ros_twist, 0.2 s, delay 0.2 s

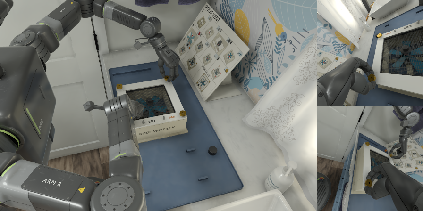R 323 47 112, 0 -1 -100, 27 96 -1, 17, tips 15 31 124, 24 63 125, 6 63 125, -10 41 57, -22 41 51. L 500 288 112, 0 0 -100, -69 72 0, 17, tips 15 -30 124, 23 -62 125, 7 -62 125, -10 -41 57, -21 -40 52. Base. Camera 354 -525 822, 9 67 -74, 99 -12 2

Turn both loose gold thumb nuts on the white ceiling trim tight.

right_twist: {linear: {x: 0.000, y: 0.000, z: 0.000}, angular: {x: 0.04, y: 0.00, z: -1.90}}
right_gripper: {position: 0.002}
right_thumb: {thumb_x: 0.001, thumb_y: 0.012, thumb_z: 0.000}
right_index: {index_x: 0.000, index_y: -0.006, index_z: -0.004}
right_middle: {middle_x: 0.000, middle_y: 0.000, middle_z: 0.000}
right_ring: {ring_x: 0.000, ring_y: 0.000, ring_z: 0.000}
right_little: {little_x: 0.000, little_y: 0.000, little_z: 0.000}
left_twist: {linear: {x: 0.000, y: -0.003, z: -0.003}, angular: {x: 0.00, y: 0.01, z: -1.94}}
left_gripper: {position: 0.002}
left_thumb: {thumb_x: 0.000, thumb_y: 0.000, thumb_z: 0.000}
left_index: {index_x: 0.000, index_y: 0.000, index_z: 0.000}
left_middle: {middle_x: 0.000, middle_y: 0.000, middle_z: 0.000}
left_ring: {ring_x: 0.000, ring_y: 0.000, ring_z: 0.000}
left_little: {little_x: 0.000, little_y: 0.000, little_z: 0.000}
cmd_vel: {linear: {x: 0.000, y: 0.000}, angular: {z: 0.00}}
